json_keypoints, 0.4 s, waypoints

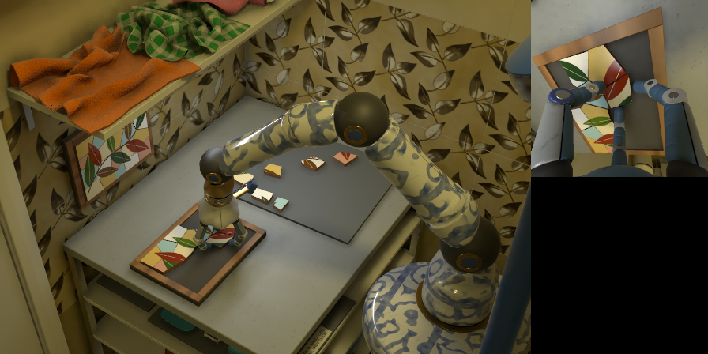R 574 109 32, 14 -12 -98, -67 72 -19, 47, tips 0 -32 147, 27 15 146, -27 16 147. Base. Camera -162 1028 1206, 42 -63 -65, -84 -55 -1
{"arm": {"points": [557.5, 124.2, 149.9, 596.5, 85.2, 38.2, 552.0, 133.4, 25.9], "thumb": [0.0, -31.7, 146.8], "index": [26.9, 15.1, 146.4], "middle": [-27.5, 15.6, 146.9]}, "base": [0.0, 0.0, 0.000]}

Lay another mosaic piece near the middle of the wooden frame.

{"arm": {"points": [558.1, 123.4, 157.4, 597.9, 84.1, 45.7, 551.2, 134.1, 33.2], "thumb": [0.0, -31.9, 146.8], "index": [27.4, 15.5, 146.3], "middle": [-27.9, 16.1, 146.9]}, "base": [0.2, -0.1, 0.000]}
